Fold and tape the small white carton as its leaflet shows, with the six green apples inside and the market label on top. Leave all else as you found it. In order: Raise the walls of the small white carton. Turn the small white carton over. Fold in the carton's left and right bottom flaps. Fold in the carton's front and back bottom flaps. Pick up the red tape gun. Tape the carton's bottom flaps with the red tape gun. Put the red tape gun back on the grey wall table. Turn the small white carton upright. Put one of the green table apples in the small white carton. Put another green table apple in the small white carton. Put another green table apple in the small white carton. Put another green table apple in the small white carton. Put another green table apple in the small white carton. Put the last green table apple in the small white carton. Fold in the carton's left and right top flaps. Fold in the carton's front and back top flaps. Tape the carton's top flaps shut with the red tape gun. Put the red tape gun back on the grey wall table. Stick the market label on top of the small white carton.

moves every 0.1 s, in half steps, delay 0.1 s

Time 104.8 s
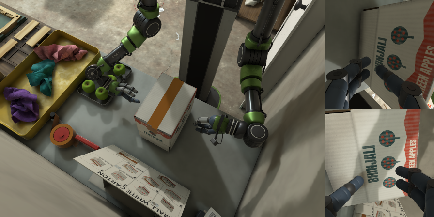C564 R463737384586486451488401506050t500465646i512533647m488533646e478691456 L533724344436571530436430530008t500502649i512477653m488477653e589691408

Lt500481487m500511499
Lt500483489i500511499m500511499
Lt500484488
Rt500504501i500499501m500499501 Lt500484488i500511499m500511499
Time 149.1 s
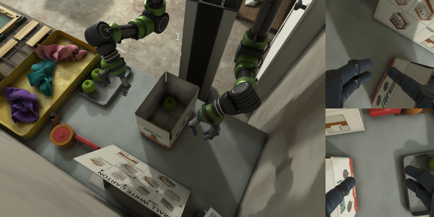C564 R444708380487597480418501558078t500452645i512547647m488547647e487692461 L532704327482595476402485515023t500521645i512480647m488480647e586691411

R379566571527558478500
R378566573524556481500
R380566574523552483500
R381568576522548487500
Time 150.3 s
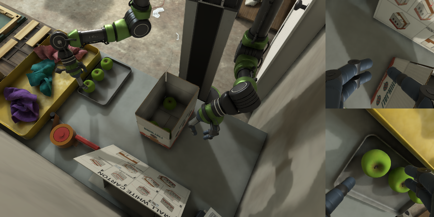C564 R397740411508599513474490596078t500452645i512547647m488547647e468689454 L532704327482595476402486515023t500521645i512480647m488480647e586691411

R502498501
hold
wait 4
R504518499
R507538498
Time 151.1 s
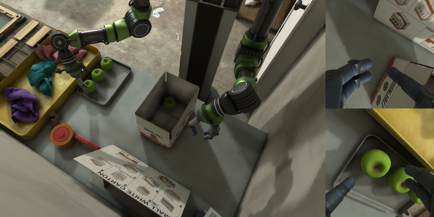C564 R397740411508599513474489596078t500452645i512547647m488547647e468689454 L532704327482595476402486515023t500521645i512480647m488480647e586691411

R507554498
R504558499
R502556501
R501550503t500505500i500496500m500496500
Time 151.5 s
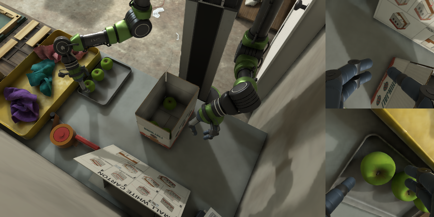C564 R398748411508599513474489596078t500452645i512547647m488547647e469690454 L532704327482595476402486515023t500521645i512480647m488480647e586691411

R501532503t500506500i500495500m500495500
Rt500506500i500495500m500495500
R502502501t500505500i500495500m500495500
Rt500505500i500495500m500495500
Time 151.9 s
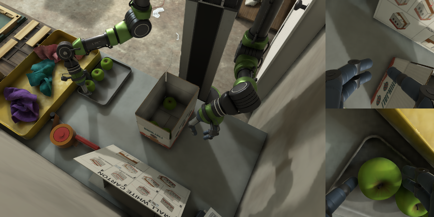C564 R398755411508599513474489596069t500457645i512543647m488543647e468690454 L532704327482595476402486515023t500521645i512480647m488480647e586691411

Rt500505500i500495500m500495500
Rt500500501i500500499m500495500
Rt500502500i500498500m500498500
Rt500507499i500495499m500496499
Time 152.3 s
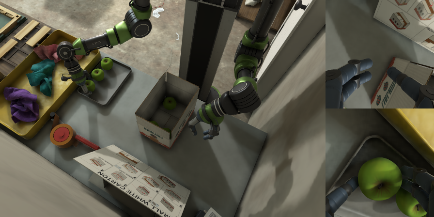C564 R398755411508599513474489596063t500460646i512540646m488539647e468690454 L532704327482595476402486515023t500521645i512480647m488480647e586691411

Rt500512498i500492499m500493499
R502494501t500512498i500491499m500492499
R502472501t500512498i500490499m500491499
R504446501
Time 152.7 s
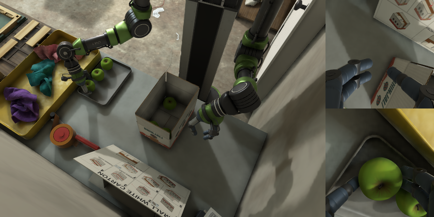C564 R398755411508599513474489596060t500462645i512540646m488539646e468690454 L532704327482595476402486515023t500521645i512480647m488480647e586691411

R509426499
R518416496499502497500
R548414483501504492500
R580416473501506485500
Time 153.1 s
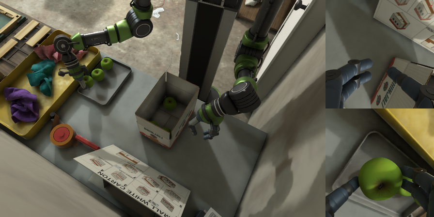C564 R400742410509599513475490596060t500462645i512540646m488539646e470690454 L532704327482595476402486515023t500521645i512480647m488480647e586691411

R606418464502508482500
R617418457503510480500
R622420457503510480500
R624420455502510482500
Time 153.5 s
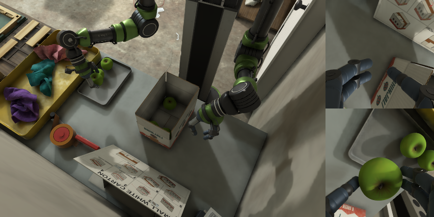C564 R418727403519597514478491597060t500462645i512540646m488539646e476691455 L532704327482595476402486515023t500521645i512480647m488480647e586691411

R624420455500510481500
R624420455500508483500
R624422455502508484500
R626422456502506484500
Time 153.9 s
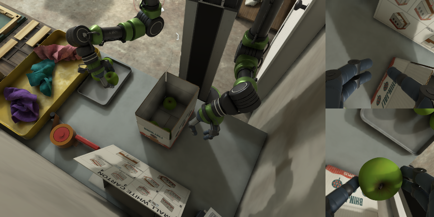C564 R440713395530595513483492598060t500462645i512540646m488539646e481691457 L532704327482595476402486515023t500521645i512480647m488480647e586691411

R628426457504506484500
R631428456505504485500
R633434454508504484500
R634442453510504484500
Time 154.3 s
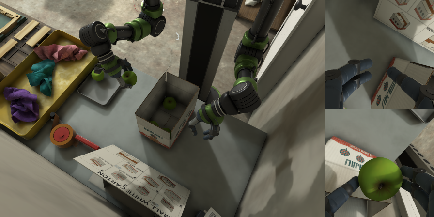C564 R463700386538591515485490598060t500462645i512540646m488539646e483692456 L532704327482595476402486515023t500521645i512480647m488480647e586691411

R638452452513502488500
R642462453518502492500
R647476457523500495500
R648490462528500499500
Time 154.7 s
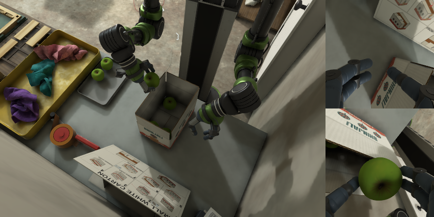C564 R487692378544587522486482597060t500462645i512540646m488539646e483691450 L532704327482595476402486515023t500521645i512480647m488480647e586691411

R642506470530500506500
R628522480530500511500
R593542491522500510500
R554560496512500507500
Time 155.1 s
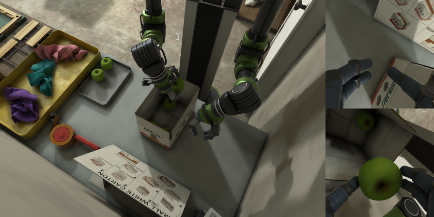C564 R511694373540583538486464592060t500462645i512540646m488539646e486689441 L532704327482595476402486515023t500521645i512480647m488480647e586691411

R523584502502502505500
R509604503
R503616503495500502500
R503620503494500504500
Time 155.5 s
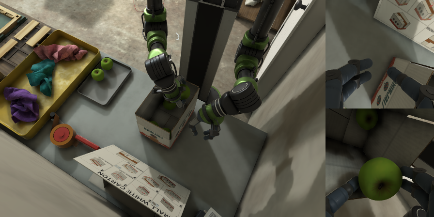C564 R516710373538583541488461591060t500462645i512540646m488539646e488690444 L532704327482595476402486515023t500521645i512480647m488480647e586691411

R504620501494500504500
R506618502494500504500
R506618502494500504500
R503614503
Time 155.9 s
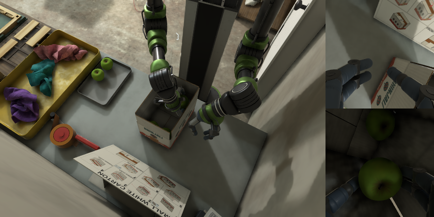C564 R517731373536585539488463592060t500462645i512540646m488539646e488691452 L532704327482595476402486515023t500521645i512480647m488480647e586691411

R503596503495502502500
R501576503
R501562503497500503500
R501552503497500503500t500509499i500493500m500493499
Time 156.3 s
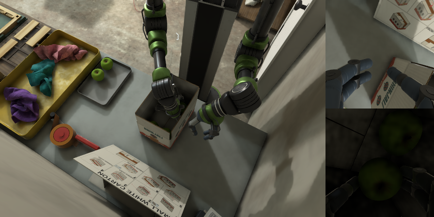C564 R518748373535586537489465593060t500462645i512540646m488539646e488692455 L532704327482595476402486515023t500521645i512480647m488480647e586691411

R504534501t500503500i500498500m500498500
Rt500499500i500501500m500501500
R501504503t500498500i500502500m500502500
Rt500496500i500502500m500502500
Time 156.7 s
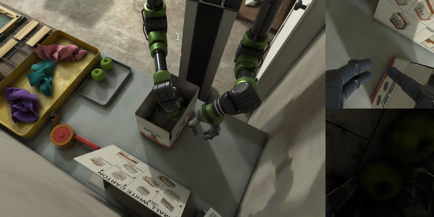C564 R518754373534587536490466593063t500462645i512542646m488541647e488691455 L532704327482595476402486515023t500521645i512480647m488480647e586691411

Rt500495500i500503500m500503500
Rt500493500i500505500m500505500
Ri500504500m500505500
Ri500501500m500502500
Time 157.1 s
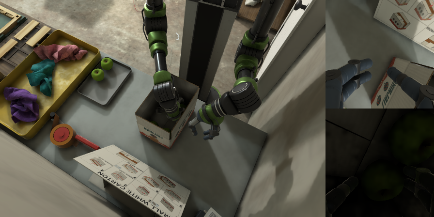C564 R518754372533587535490466593073t500456645i512546646m488546647e488691455 L532704327482595476402486515023t500521645i512480647m488480647e586691411

Rm500499500
Rm500499500
Ri500498500m500499500
hold
